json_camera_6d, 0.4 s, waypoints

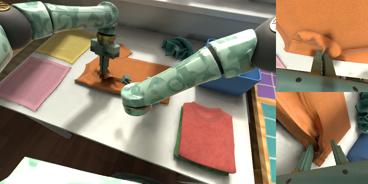R 68 0 547, 34 -8 94, 37 -90 -22, 42. L -151 -96 591, -20 82 54, 89 38 -25, 4. Base. Head 12 57. Camera 501, 0 -54 -84
{"right": {"position": [0.068, 0.000, 0.547], "rotation": [-0.862, -0.425, 0.276, 0.375, -0.901, -0.217], "gripper": 0.042}, "left": {"position": [-0.151, -0.096, 0.591], "rotation": [0.404, -0.429, 0.808, 0.893, 0.378, -0.245], "gripper": 0.004}, "base": [0.000, 0.000, 0.000], "head": [0.202, 1.001]}

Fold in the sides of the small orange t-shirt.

{"right": {"position": [0.072, 0.000, 0.548], "rotation": [-0.862, -0.425, 0.277, 0.374, -0.901, -0.217], "gripper": 0.042}, "left": {"position": [-0.151, -0.096, 0.591], "rotation": [0.405, -0.429, 0.808, 0.892, 0.380, -0.246], "gripper": 0.000}, "base": [0.000, 0.000, 0.000], "head": [0.202, 1.001]}
